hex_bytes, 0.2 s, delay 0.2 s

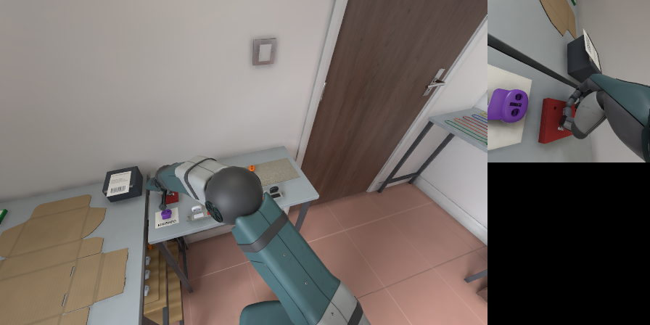R -323 666 510, 11 94 32, -94 0 33, 0, tips 18 36 106, 19 53 107, 7 43 73. Base. Head 7 44. Camera 683, 0 69 72, 100 0 0

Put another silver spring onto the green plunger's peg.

7766F871F8067E0820FEF8008008008008008008008017F1800800800800800
